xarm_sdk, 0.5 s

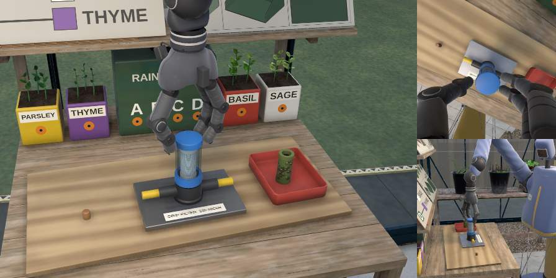R 660 107 166, 0 0 -100, 28 -96 0, 55, tips 0 -39 176, 15 39 178, -15 39 178. Camera -59 382 648, 77 -34 -54, -39 -92 3
arm.set_servo_cartesian([660.0, 106.8, 165.5, -180.0, -0.2, 16.3])
arm.set_gripper_position(309)
arm.move_thumb(0.0, -39.2, 176.1)
arm.move_index(15.2, 38.7, 177.7)
arm.move_middle(-15.2, 38.6, 178.1)

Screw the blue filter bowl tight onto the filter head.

arm.set_servo_cartesian([660.0, 106.0, 164.9, -179.7, -0.2, 20.5])
arm.set_gripper_position(310)
arm.move_thumb(0.0, -39.4, 176.1)
arm.move_index(15.2, 37.9, 177.7)
arm.move_middle(-15.2, 38.8, 178.1)
